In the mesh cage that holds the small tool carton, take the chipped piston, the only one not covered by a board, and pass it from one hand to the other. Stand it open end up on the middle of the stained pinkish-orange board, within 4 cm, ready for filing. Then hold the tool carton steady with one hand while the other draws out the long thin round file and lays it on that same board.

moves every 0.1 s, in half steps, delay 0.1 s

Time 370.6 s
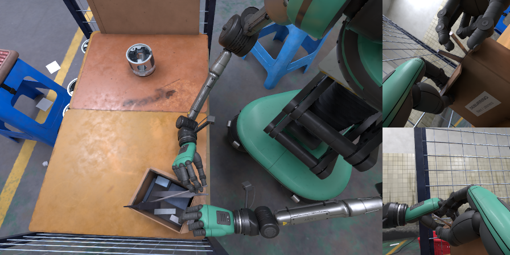C568 R507650262542526413456422456025t515527625i524566625m506567625r490540566l478539559e535614370 L497660238425562478566571475005t515463624i524445625m506440625r490457556l478458551e629623255

R502500499502502495500t500506500i500496500m500495500
Rt500506500i500496500m500495500
Rt500505500i500496500m500495500
Rt500506500i500496500m500495500
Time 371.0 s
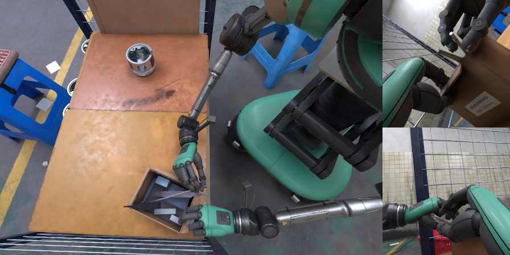C568 R507650262542525413452424455012t515534625i524562625m506561625r490540566l478539559e536613371 L497660238425562478566571475005t515463624i524445625m506440625r490457556l478458551e629623255

Rt500506500i500495500m500495500
Rt500506500i500495500m500495500
Rt500501499i500495500m500499499
Ri500495500m500500499
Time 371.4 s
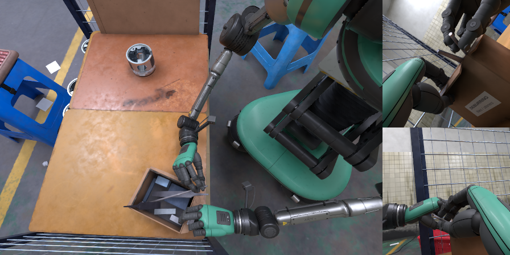C568 R507650262542525413452424455003t515538626i524556626m506557626r490540566l478539559e536613371 L497660238425562478566571475005t515463624i524445625m506440625r490457556l478458551e629623255

Rt500508497i499498499m500496498
Rt501518494i498495497m499491497r500501498l501501498
Rt502526490i497491496m499488495r500500497
Rt503526489i498489495m499487494l501501497
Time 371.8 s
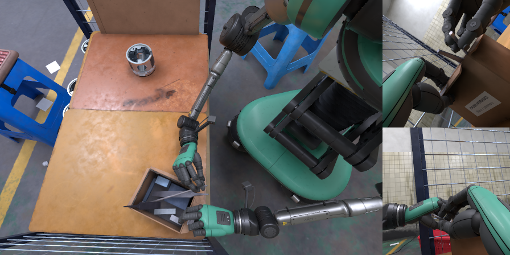C568 R507650262542525413453424455000t515540624i524555625m506556626r490541565l479539558e536613371 L497660238425562478566571475005t515463624i524445625m506440625r490457556l478458551e629623255

Rr500500497
Rt503524490m499486493r500500497l500500498
Rr500500497l500500498
Rm499491495r500500497l500500498
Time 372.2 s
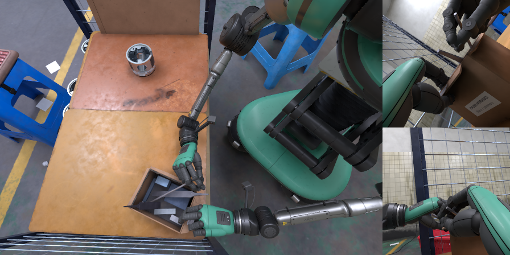C568 R507651262542525413452424455000t515547622i524552624m506552624r491540561l479540555e536613371 L497660238425562478566571475005t515463624i524445625m506440625r490457556l478458551e629623255

Ri497492497
Rt502509495i498497498m500496497r499500500l501500500
Rt500494500i499505500m501506500r499500503l501499502
Rt500483502i500510501m501512501r500499504l500499505
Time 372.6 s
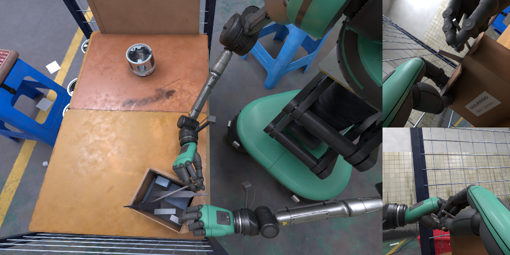C568 R507650262542525413452424455000t515547622i524554624m506552624r490540560l479540554e536613371 L497660238425562478566571475005t515463624i524445625m506440625r490457556l478458551e629623255

Rt500483502i501510501
Ri500507501m500507501r500500502
Rr500500502l500500502
hold
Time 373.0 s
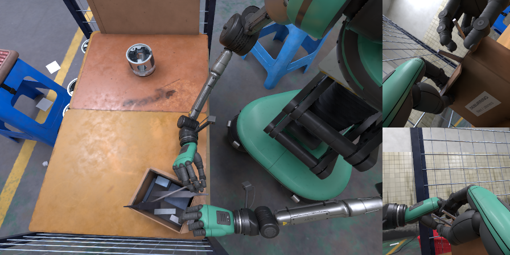C568 R507650262542525413452424455018t515530624i524564625m506564625r490539564l479539559e536613371 L497660238425562478566571475005t515463624i524445625m506440625r490457556l478458551e629623255

hold
R496498501r500501501
R493498505497498499500
R486496509493496498500
R483496513491494499500
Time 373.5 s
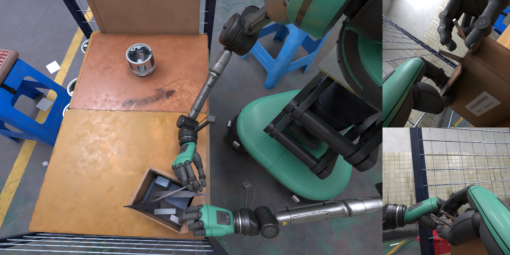C568 R506650262542525413452424455020t515529624i523564625m506564625r490540566l479539560e536613371 L497660238425562478566571475005t515463624i524445625m506440625r490457556l478458551e629623255

R482496515490494497500
R482496513489494498500
R483496513491496499500
R486496509493496498500
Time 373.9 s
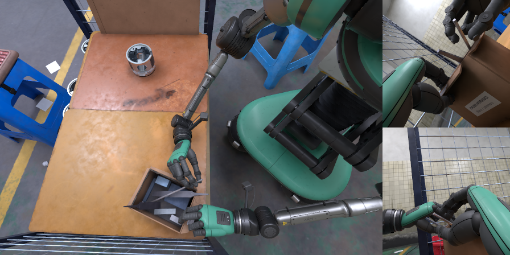C568 R503649265546519413453422458020t515529624i523564625m506564625r490540566l479539560e533614367 L497660238425562478566571475005t515463624i524445625m506440625r490457556l478458551e629623255

R492496507
R496498501
hold
hold
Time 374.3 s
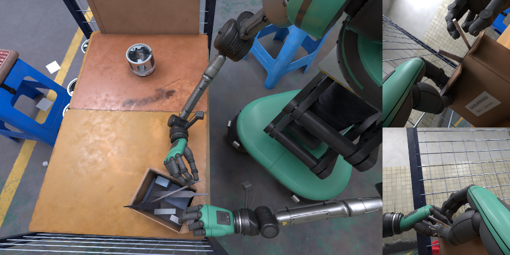C568 R501649266548515414453421461020t515529624i523564625m506564625r490540566l479539560e532614365 L497660238425562478566571475005t515463624i524445625m506440625r490457556l478458551e629623255

Lt503490497i499504499
hold
Rt500502500i500497500m500498500
R502500499499504503500i500499500m500499500l500500499
R505502496497506503500t500507499i500497499m500497499r500500498l500501498
R506502493498506505500t500499500i500499500m501500500r499500500l501500500
R504502494500506504500t500503499i500498499m500498499l501500500
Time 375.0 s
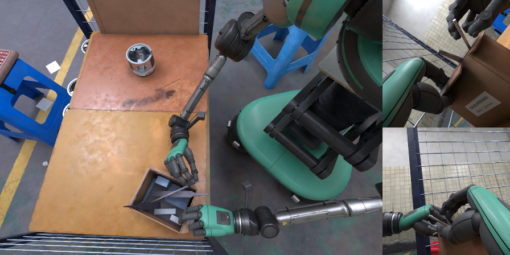C568 R501649266546515412453420462015t515532624i523562625m506563625r490540565l478539559e533614365 L497659238425562478566571475005t515463624i524445625m506440625r490457556l478458551e629623255

R503500497t500499501i500500501m500499501r500500501l500500501
Rt500502500i500499500m500499500
Rt500506498i500498499m500498499r500500498l500500498
Rt500499500i501500500m500500501r500500501l501500500
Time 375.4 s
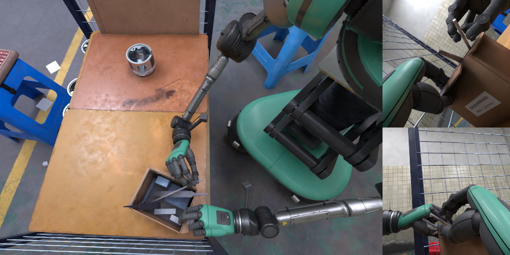C568 R502649265543515411454419464010t515535624i523560625m506561624r490540565l478539559e534615365 L497660238425562478566571475005t515463624i524445625m506440625r490457556l478458551e629623255

Rt500500501i500499501m500498501r500500501
R502500499t500500502i500498501m500497501l500500501
Rt500503501i500495500m500494500
Rt500505500i500494500m500494500
R500500500t500506500i500494500m500494500
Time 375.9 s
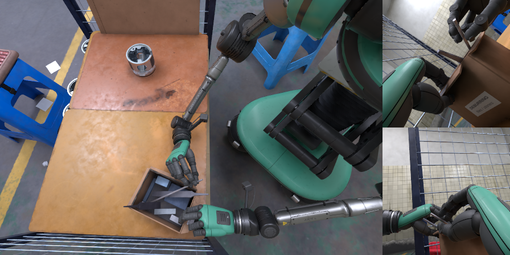C568 R502650265543515411454419464007t515536625i524558626m506557626r490540566l479539560e534615365 L497660238425562478566571475005t515463624i524445625m506440625r490457556l478458551e629623255

Rt500501500i500494500m500499500
Rt500505498i499498499m500497498
Rt501510496i499497498m499495497r500500497l501500498
Rt501512495i499496497m499494497
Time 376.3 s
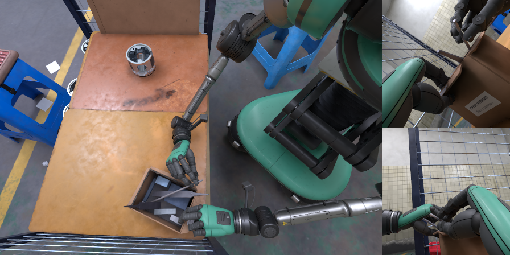C568 R502650265543515411454419464002t515537625i524554627m507555626r490540566l478539560e534615365 L497660238425562478566571475005t515463624i524445625m506440625r490457556l478458551e629623255

Rt501511496r500500497l501501497 Li499505498
R503498501i499495498m500494497r500500497
R505496502r500500497l501500498
R510490503r500500497l500500498
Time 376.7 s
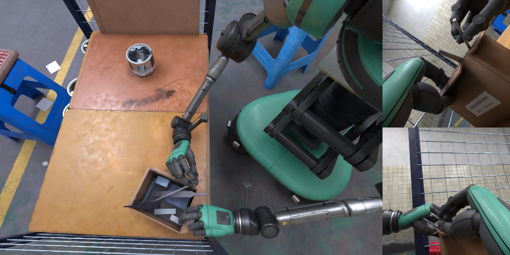C568 R502650265543515411454419464001t515539624i524554625m506554626r490540562l479540556e534615365 L497660238425562478566571475005t515463624i524446625m506440625r490457556l478458551e629623255

R515486505497500499500
R520484507496502500500i498494498r500501497l500500498
R522482509496504500500
R527478509495504498500r500501498l500501498
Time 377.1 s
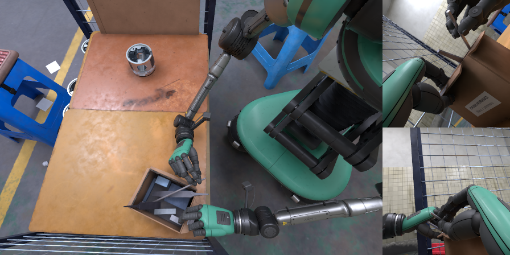C568 R505647266543514411453419465001t516539624i524554625m507554625r490540559l479540554e536614368 L497660238425562478566571475005t515463624i524446625m506440625r490457556l478458551e629623255

R530478510492504497500
R530478510493504498500r500501498l500501498
R528478511493504498500e533500520
R528480511495504498500
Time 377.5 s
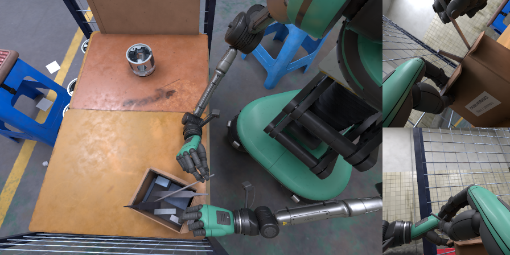C568 R511643268540509409451418470001t516539624i523554626m507554625r490541557l478541552e541614374 L497660238425562478566571475005t515463624i524446625m506440625r490457556l478458551e629623255

R525482510495504498500r499502499l500501499
R517486506495502498500
R510492505
hold
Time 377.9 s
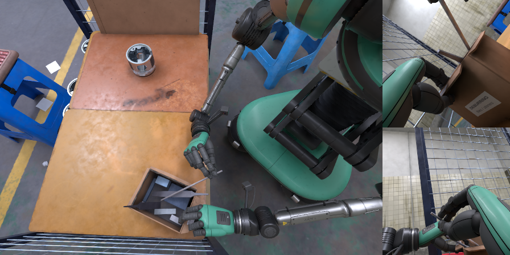C568 R516639270538506408449418474001t516539624i523554625m507554625r490543556l478542551e547613377 L497659238425562478566571475005t515463624i524446625m506440625r490457556l478458551e629623254

hold
hold
R502496499498500501500
R502492499499502503500
R502484499498500505500
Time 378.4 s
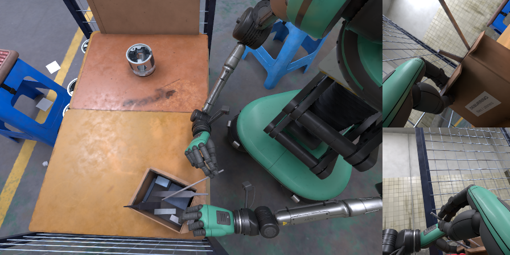C568 R516638270538505408449418475001t516539624i523554626m507554625r490543556l478542550e547613377 L497660238425562478566571475005t515463624i524446625m506440625r490457556l478458551e629623254

R503476501497500508500
R503470501497500508500
R503470501497500510500
R501468502495500510500
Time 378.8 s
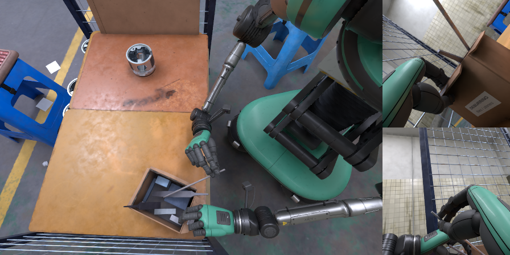C568 R517634270537505407453415477001t516538624i523555626m507553625r490543556l478542550e547612379 L497660238425562478566571475005t515463624i524446625m506440625r490457556l478458551e629623254

R501466502495500510500t499511497
R503466501495498508500
R504468500495498508500
R502472499495500508500
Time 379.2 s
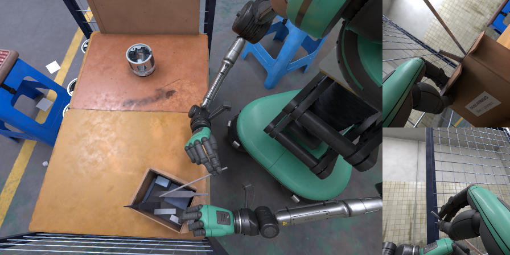C568 R517627270537505407459411479001t516538625i523555626m507553625r490543556l478542550e546611381 L497659238425562478566571475005t515463624i524446625m506440625r490457556l478458551e629623254

R500476500497500508500
R501484502498500505500
R503490501
R502496499498500501500
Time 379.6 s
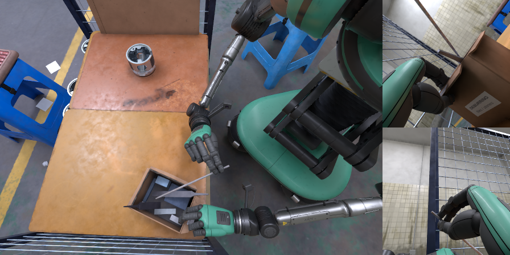C568 R517622270537504407464409481001t516538625i523555626m507553625r490543556l478542550e546610382 L497660238425562478566571475005t515463624i524446625m506440625r490457556l478458551e629623254

R500498500
hold
hold
R500496500
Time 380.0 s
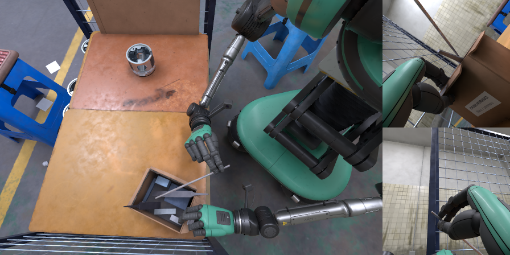C568 R517622270537504407464408482001t516538625i523555626m507553625r490543556l478542550e546610382 L497660238425562478566571475005t515463624i524446625m506440625r490457556l478458551e629623254

R499492503t499511496i499494498m499497499
R497486508
R494482513501502502500 Lt502492498i499503499m500506497
R486482525503504501500 Lt501497499i500501499m500502499
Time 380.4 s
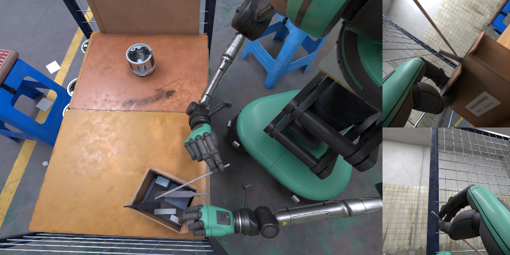C568 R517620271537504407464408482001t516539624i524555626m506553626r490543556l478542550e546609383 L497660238425562478566571475005t515463624i524446625m506440625r490457556l478458551e629623254

R476486539502506499500 Lt500501500i500499500m500499500
R465494554502510499500 Lt500501500i500499500m500499500
R458504565503512501500 Lt500502500i500498500m500498500
R453510573503514501500 Lt500503500i500498500m500498500
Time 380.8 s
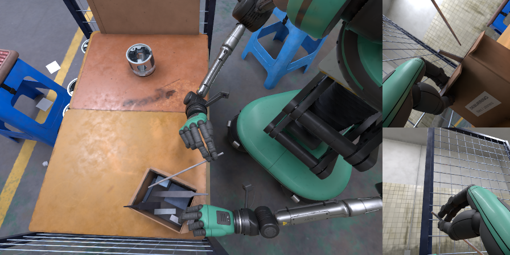C568 R512618279533506406464409482001t516539624i524555626m506553626r490543556l478542550e546605389 L497659238425562478566571475008t515464624i524444625m507439625r490457556l478458551e629623255

R452514578502514499500 Lt500507500i500493500m500494500r500501501l500501501
R452514582502514499500 Lt500513500i500487501m500490500r500500503
R453516584503514501500 Lt500515500i500483501m500485500r500502506l500501504
R455520585503514501500e514486514 Lt500516500i500482501m500484500r500501503l501503505
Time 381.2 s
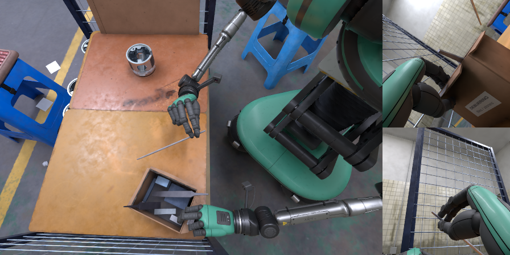C568 R503620293524507403462409483001t516539624i524555626m506553626r490543556l478542550e548599395 L497659238425562478566571475017t515469624i524439625m507434625r490457557l478459551e629623255

R457522585503516501500e514490510 Li500488500m500490500r500503504l501502506
R460524586503516501500e510492509 Lm500497500r500502504
R460526586504514500500t498510497m500496498e505494507 Ll500499503
R461530583504514499500e501498502 Ll500500502
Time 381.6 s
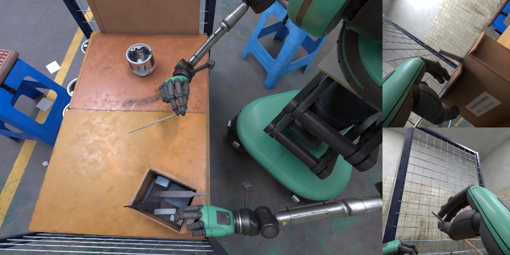C568 R493624311513510401461409486001t516539624i524555626m506553626r490543556l478542550e551596398 L497659238424562478566571475052t515486624i524420626m507418625r490460562l479461557e629623255

R464532580502514499500 Lr500499501l500500501
R468534578503514501500 Lr500499501
R467536577503514501500
R468538574503512501500
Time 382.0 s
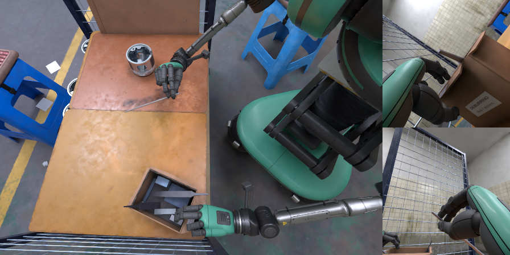C568 R483632331502513401459410488001t515538625i524555626m506553626r490543556l478542550e550596398 L497659238424562478566571475054t515487624i524419626m507419625r490460565l479461559e629623255

R471540571504512499500
R474540567504512500500 L503496501
R476540562504512500500 L507492502
R480542550507508502500 L517486504
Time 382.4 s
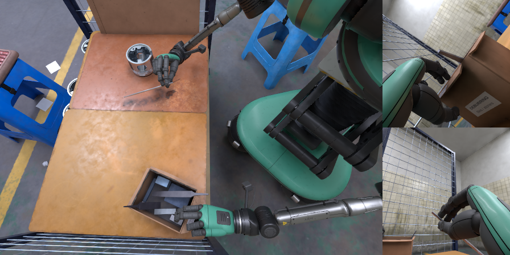C568 R477641347493515401458410489001t515538625i524555626m506553626r490543556l478542550e546600394 L497659238424562478566571475054t515487624i524419626m507419625r490460566l479461559e629623255

R486542537507504502500 L524480506
R494540524510500503500 L531474510
R500538511512496504500 L537470514
R503536503516494503500 L543468518
